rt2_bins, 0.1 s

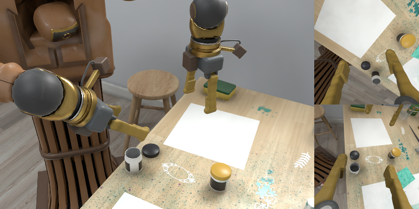R 489 138 928, -33 68 -66, 90 43 -1, 79. L 420 327 913, -1 0 -100, 98 19 -1, 78. Camera 981 66 1314, -79 22 -57, 27 96 0

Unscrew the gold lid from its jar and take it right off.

0 130 133 122 137 131 116 54 133 128 125 128 128 112 56
